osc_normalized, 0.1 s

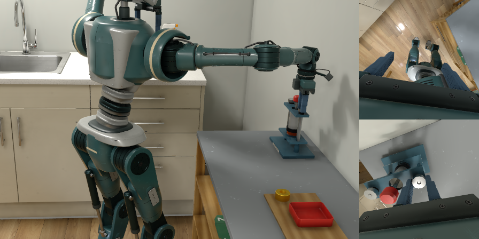R 516 -482 1024, 0 0 -100, -71 -71 0, 29. L 259 126 1270, 0 0 -100, 0 -100 0, 110. Base. Camera -1092 -1340 1626, 68 64 -36, 69 -72 4

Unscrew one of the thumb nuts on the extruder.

[0.000, 0.003, 0.001, 0.001, -0.003, 0.323, 1.00, 0.000, 0.000, 0.000, 0.000, 0.000, 0.000, -1.00, 0.000, 0.000, 0.000]
